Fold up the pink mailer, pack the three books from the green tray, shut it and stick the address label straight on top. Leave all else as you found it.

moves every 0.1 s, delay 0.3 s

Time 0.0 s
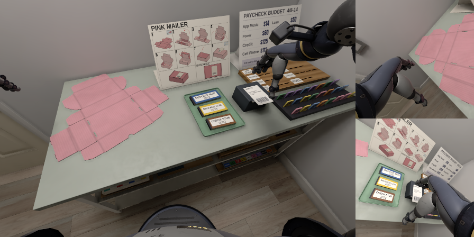C552 R565567340500600500496500600096t515488623i521606624m504606625r487607622l472604602e628557280 L366577329500600500504500400096t515512623i521394624m504394625r487393622l472396602e366577242 E498552

hold
B495500501
B482500504
B466500508
B454500512
B451499513
B457499511
B470500506
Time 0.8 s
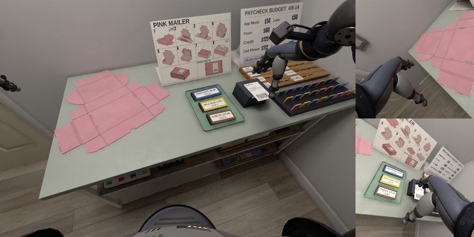C552 R565568340500600499496501600096t515488623i521606624m504606625r487607622l472604602e628557281 L366578329500600499504499400096t515512623i521394624m504394625r487393622l472396602e366576244 E498552

B487500502
B500500511
B506500528
L498501501 B509500546
R497499499 L497500497 B511500557
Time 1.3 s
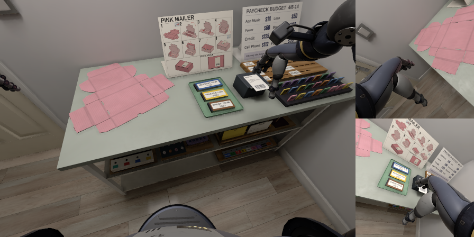C552 R565567340500600500496500600096t515488623i521606624m504606625r487607622l472604602e628557280 L366577329500600500504500400096t515512623i521394624m504394625r487393622l472396602e366577243 E498552

B511501561
R499500501 B510501557
B508500544
B505500525
R502499498 L501499500
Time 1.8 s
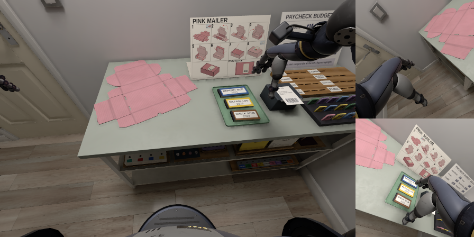C552 R565567340500600500496500600096t515488623i521606624m504606625r487607622l472604602e629557276 L365577328500600500504500400096t515512623i521394624m504394625r487393622l472396602e367577244 E498552

R503500498 L502499500
hold
hold
hold
hold
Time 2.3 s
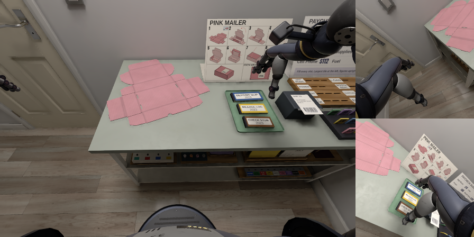C552 R565567340500600500496500600096t515488623i521606624m504606625r487607622l472604602e628557280 L365577329500600500504500400096t515512623i521394624m504394625r487393622l472396602e366577242 E498552

hold
E499499
E488491
E470478
E459469
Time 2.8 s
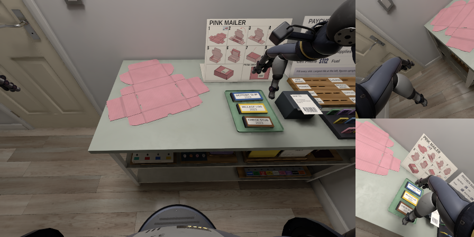C552 R565567340500600500496500600096t515488623i521606624m504606625r487607622l472604602e628557280 L366577329500600500504500400096t515512623i521394624m504394625r487393622l472396602e366577242 E498552

E465473
hold
hold
hold
hold
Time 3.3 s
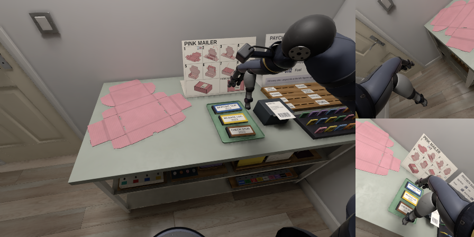C546 R550569346500600500483500599096t515488623i521606624m504606625r487607622l472604602e620559295 L354579308500600500517500402096t515512623i521394624m504394625r487393622l472396602e366579222 E490546

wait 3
Lt511493502i500495498m500498500
Lt543468499i502485493m500490498r500495498l499499499
Lt559437483i504470481m500476494r498486495l496494496
Lt544415463i505471479m500462483r496472485l492487490
Lt500414453i504477479m500466480r496470481l491485487
Lt483445467i502490489m501483488r497480484l492488488
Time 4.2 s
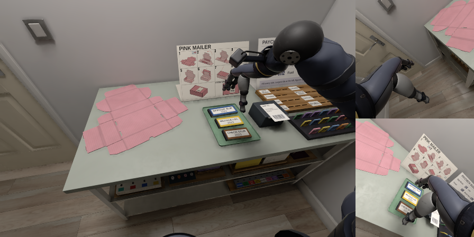C544 R546570347500600500480500598096t515488623i521606624m504606625r487607622l472604602e618560298 L351580303500600500520500402096t522508624i521392623m504392625r487393622l472396602e367579218 E488545

Lt483477487i501497496m501492492r499493494l495493492
Lt491494499i501500500m500501501r499499498
Lt493504507i502507507m500539520r501519513l499501500
Lt489511513i502516513m500593510r504570515l504534515
Lt482518515i502525517m501603464r507600481l513573501
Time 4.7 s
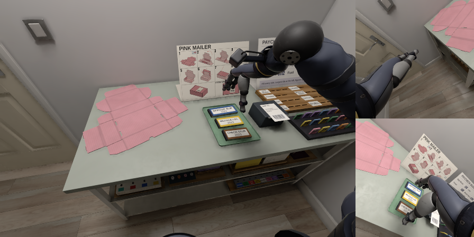C544 R546570347500600500480500598096t515488623i521606624m504606625r487607622l472604602e618560298 L351580303500600500520500402032t564401577i526359600m504350606r483358602l462382592e367579218 E488545

Lt478515510i501517511m501567443r506578445l516576466
Lt485510505i501509504m501519452r503533445l508545451
Lt492504500i500502500l506510464
Lt498503500i500501500m500499493l503499490
Lt499503501i500499499r500499495l501499496
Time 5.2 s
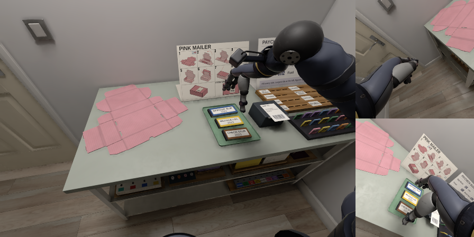C544 R546570347500600500480500598096t515488623i521606624m504606625r487607622l472604602e618560298 L351580303500600500520500402000t541415593i529386621m505459584r489460590l473453591e367579218 E488545

Rt511507502i500505498m500502500 Lt500501501i500498499l500499498
Rt543533499i502515493m500510498r499506498l499501499 Lt500501500i501497498r500500498
Rt559563483i504530481m500524494r498514495l496506496 Lr500499499
Rt544585463i505529479m500538483r497528485l492513490
Rt500585453i504523479m500534480r496529480l491515487
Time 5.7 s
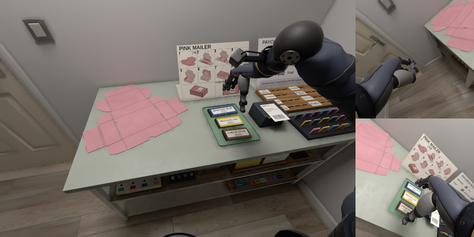C544 R546570347500600500480500598096t515488623i521606624m504606625r487607622l472604602e618560298 L351580303500600500520500402000t533421594i528393624m505460564r490463560l478463556e367579218 E488545

Rt483555467i502510489m501517488r497520484l492512488 Li500496498
Rt484524485i501503496m501508492r498507494l495507492
Rt491506498i501500499m500498501
Rt494496508i502493507m500461521r501483512l499499500
Rt489488514i502484513m500407509r504429517l504466515
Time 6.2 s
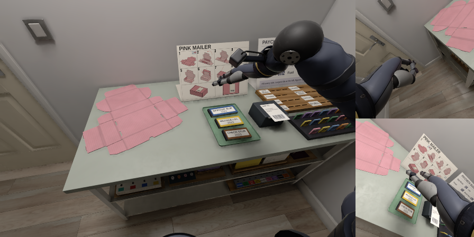C544 R546570347500600500480500598041t572588585i526640601m504648607r484638604l464616593e618560298 L351580303500600500520500402000t533422594i529394624m505460564r490462559l478463555e367579218 E488545

Rt482482515i502476516m501397464r507400482l513427501
Rt479482513i501482511m501433442r506420448l516424466
Rt484491503i501491504r503467442l508455451
Rt492495501i500498500l506490464
Rt498498500m500500493l503501490
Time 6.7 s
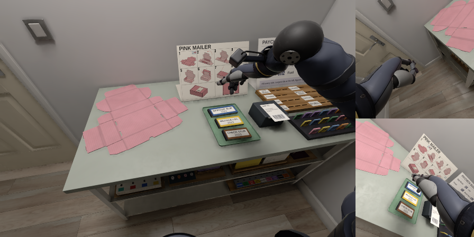C544 R546570347500600500480500598000t549590591i528622616m505559613r487570617l470581606e618560298 L351580303500600500520500402000t533422594i528394624m505460564r490462558l478463555e367579218 E488545

R499501501t500498500i500500499m500501495l501502496 L501500501
R490508512501498500500t500498500i501503498l501501498 L508506510501500500500
R478518527502496501500t500499499i501503498 L517514521502500500500
R471524537502495501500t499499500l500500499 L522520529502500500500
R470526539502495501500 L522520530502501501500
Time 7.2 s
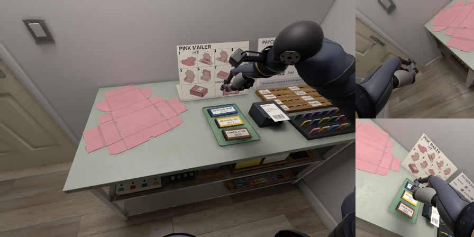C544 R546570348500600500480500598000t533579595i528607624m505539565r490537559l478537557e618560298 L351580303500600500520500402000t533422594i528394624m505460564r490462558l478463555e367579218 E488545

R470525538503495501500 L523519529503501501500
R471524536503494501500 L524519528504500500500
R471525537503494501500 L523519529503500500500
R470525538503495501500 L522520529503501500500
R470525538503495501500 L522520529503501501500
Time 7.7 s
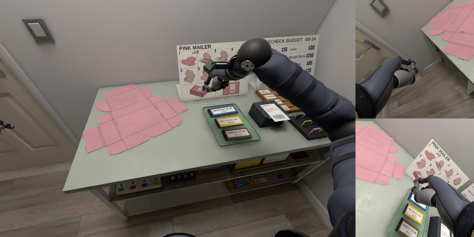C545 R532582365499600503471497596000t532578595i529606624m505540564r490537559l478538555e607567308 L362589317499600503519503402000t533422594i528394624m505460564r490462558l478463555e368582223 E488545

R470525537503495501500e471508514 L523520528503500501500
R470525537503495501500 L523519528503500500500
R471524538504494501500 L523519529503500500500
R470525538504494502500 L523519529
R470525537503495502500 L523520528503501501500
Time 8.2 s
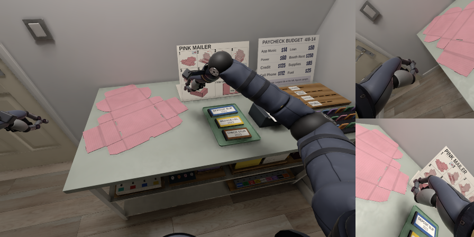C544 R516595385497600506462493592000t532578595i529606624m505540564r490537559l478538555e591573317 L374600333498600508519508402000t533422594i528394624m505460564r490462558l478463555e372590235 E488545

R471525537503495501500 L522521527
R471525537503495501500 L521523526502500500500
R473529534503497501500 L519525524502500500500
R477532530 L517526522
R485525520 L512520515
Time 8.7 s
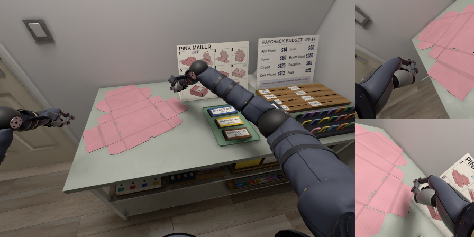C544 R500608406494599510453489587000t532578595i529606624m505540564r490537559l478538555e570577323 L386611349498599512518512402000t533422594i528394624m505460564r490462558l478463555e380598247 E488545

R493511508
R499501502 L501501500
hold
hold
R501507499 L501507500
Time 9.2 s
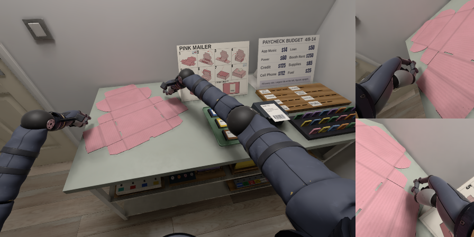C545 R490621418493599511450487586000t532578595i529606624m505540564r490537559l478538555e549576325 L394621358498599513518514403000t533422594i528394624m505460564r490462559l478463555e387603253 E488545

R501518497 L503518500
R501525496 L505525500
R501527496 L506526500
R501520497 L504519500
Ri500503498 L502509500
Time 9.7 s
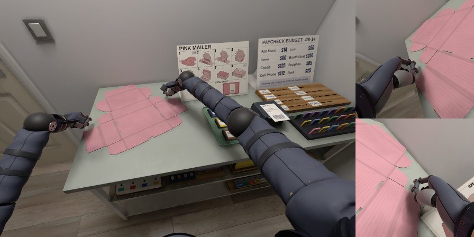C544 R490625418493599512450486586000t532578595i529606624m505540564r490537559l478538555e549578324 L394625358497599514518514403000t533422594i528394624m505460564r490462558l478463555e388605252 E488545

Ri500503498 Li501497498
Ri501502498 Li502498498
Ri501502497 Li502497497
R499504498 L502504500
R497502495i501502497 L506501500i502498497
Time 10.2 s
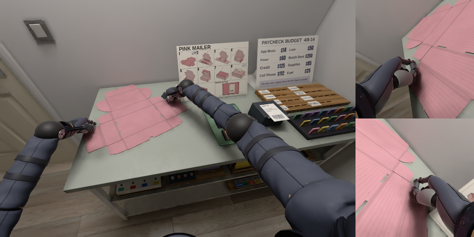C544 R490631417492599513450484585000t532578595i528608623m505540564r490537559l478538555e549581324 L396631359497599516518516403000t533422594i527392623m505460564r490462559l478463555e390608251 E488545

R498500492i501500498 L509499499i502500497
R500499490i501499498e513501500 L509498496
R504499488i500495500 L508499493499501500500
R507498487499499500500i500497500 L505499492499502500500i499502501
R511499482498498499500i500499501 L504499489498504500500i499501502
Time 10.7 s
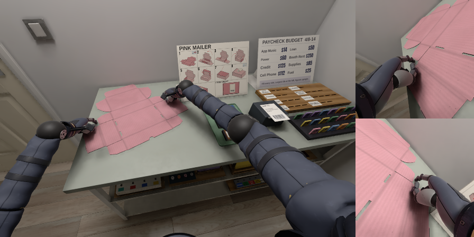C545 R490632415493599513450485586000t532578595i529612619m505540564r490537559l478538555e551583323 L398632358498599514518515403000t533422594i529388619m505460564r490462559l478463555e390608250 E488545

R514498476497497498500i500500502 L505498485497506500500i499501502
R518499471497496498500 L505498482497507500500
R519499470497496498500 L505498482496508499500
R518499470496496498500 L506498482496508499500i501502502
R517499470496496498500i501497502 L506498483496507500500
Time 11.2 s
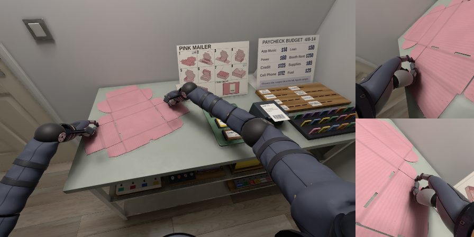C545 R494631406494599511448488585000t532578595i529611619m505540564r490537559l478538555e564585321 L401631352498599512513512402000t533422594i528389620m505460564r490462558l478463555e389608247 E488545

R517499469496496498500 L506499483496507500500i501502502
R518499469496496498500 L506499483496508500500
R518499470496496498500i501496502e527496490 L507499483496508500500i502502501
R517500470496496498500i501496502 L507500483496508500500
R516500470497496498500 L507500483497508500500
